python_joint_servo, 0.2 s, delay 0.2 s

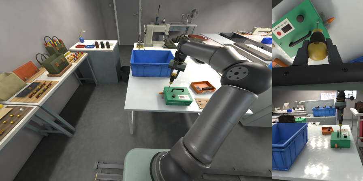R joints 48 37 56 80 -31 78 -143, 587 -123 270, 0 0 -100, 46 89 0, 31. Torso joints 451. Base. Camera 13 152 704, 69 2 -72, 2 -100 0
arm.servo_j([0.832, 0.647, 0.984, 1.404, -0.543, 1.370, -2.503])
arm.gripper.move(0.031)
torso.move(0.451)
base.move(0.000, 0.000, 0.000)

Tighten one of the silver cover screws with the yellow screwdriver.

arm.servo_j([0.829, 0.658, 0.978, 1.414, -0.545, 1.356, -2.499])
arm.gripper.move(0.021)
